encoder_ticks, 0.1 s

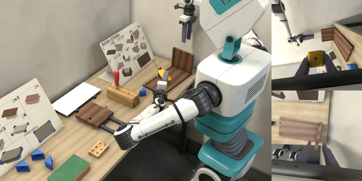R joints 107 44 -105 52 101 -96 4, 574 -429 1052, 0 0 -100, 5 -100 0, 45. L joints 50 50 -88 126 -58 -20 22, 422 -44 1021, 51 -86 -1, -1 0 -100, 42. Torso joints 387. Base. Camera -414 1077 1947, 55 -59 -59, -73 -69 0
3269,2549,858,2634,3199,956,2090,45,2615,2614,1051,3479,1386,1824,2298,42,387,0,0,2048

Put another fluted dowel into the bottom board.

3268,2547,858,2634,3199,956,2091,45,2613,2615,1054,3479,1381,1826,2301,32,387,4,0,2082
